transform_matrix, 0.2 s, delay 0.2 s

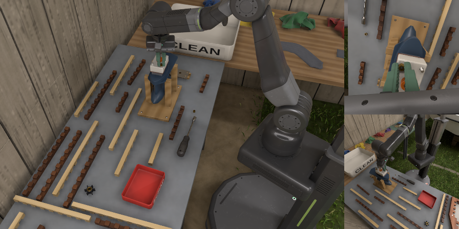R 603 82 265, 0 0 -100, 75 66 0, 9. Base. Camera -104 867 1115, 43 -52 -74, -77 -64 0
matrix: -0.659 0.752 -0.004 0.603 0.752 0.659 -0.003 0.082 0.001 -0.005 -1.000 0.265; gripper: 0.009
base: 0.000 0.000 0.000

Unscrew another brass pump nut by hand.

matrix: -0.999 -0.049 -0.005 0.602 -0.049 0.999 -0.001 0.084 0.005 -0.001 -1.000 0.265; gripper: 0.024
